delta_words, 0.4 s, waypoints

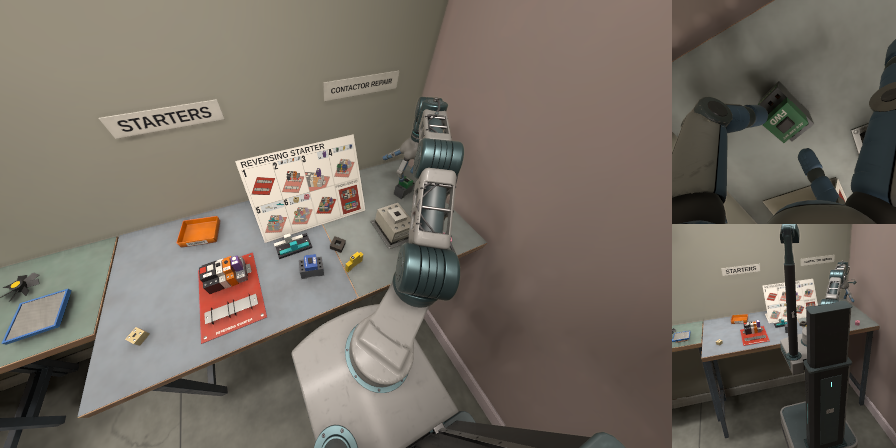R 297 591 744, 0 100 0, -74 0 -67, 56, tips 0 -37 157, 124 0 138, 0 37 157, -124 0 138. Base. Camera 696, 0 78 63, 100 0 0

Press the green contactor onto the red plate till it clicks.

R right 2 down 17 near 2 cw 1t500500500i499500500m500500500r500500500 B500500500
